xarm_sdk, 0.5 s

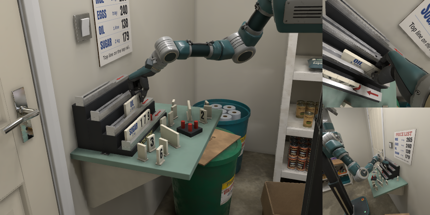R 562 -99 917, 7 -2 -100, 99 -12 7, 3, tips 15 33 124, 17 57 126, 7 45 62, -10 43 56, -22 41 51. Base. Camera 128 951 1331, 29 -88 -37, -95 -30 -4
arm.set_servo_cartesian([561.6, -99.3, 917.5, 176.0, 0.8, 83.0])
arm.set_gripper_position(23)
arm.move_thumb(15.4, 33.3, 123.9)
arm.move_index(16.6, 56.7, 125.5)
arm.move_middle(6.8, 45.0, 62.4)
arm.move_ring(-10.2, 43.0, 55.7)
arm.move_little(-21.7, 41.3, 51.1)
base.move(0.0, 0.0, 0.0)

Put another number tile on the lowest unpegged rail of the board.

arm.set_servo_cartesian([559.6, -103.9, 937.4, 175.9, 0.8, 83.0])
arm.set_gripper_position(180)
arm.move_thumb(15.4, 22.8, 124.0)
arm.move_index(15.4, 71.4, 125.2)
arm.move_middle(5.8, 44.1, 70.3)
arm.move_ring(-10.1, 40.6, 63.3)
arm.move_little(-20.8, 39.3, 57.3)
base.move(0.1, 0.0, 0.0)
